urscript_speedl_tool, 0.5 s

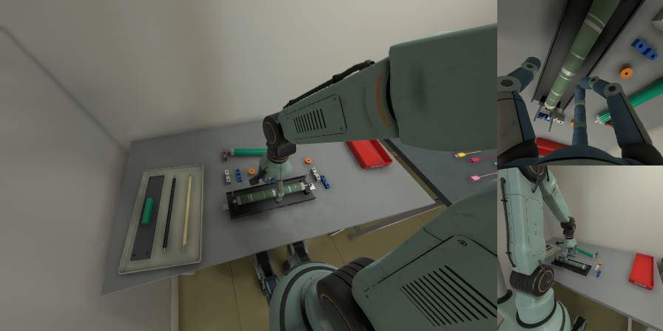R 79 509 275, 0 100 0, -24 0 97, 42, tips 0 -72 147, 7 4 146, -7 4 146. Base. Head -14 56. Camera 591, 0 83 56, 100 0 0

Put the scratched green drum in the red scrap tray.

speedl(in_tool([0.003, -0.002, 0.005, 0.00, 0.00, 0.00]), a=5)
rq_move(190)
set_thumb([0.000, 0.022, 0.000])
set_index([-0.001, -0.002, -0.001])
set_middle([0.000, 0.000, 0.000])
set_base([0.000, 0.000, 0.000])
set_head([0.00, 0.00])
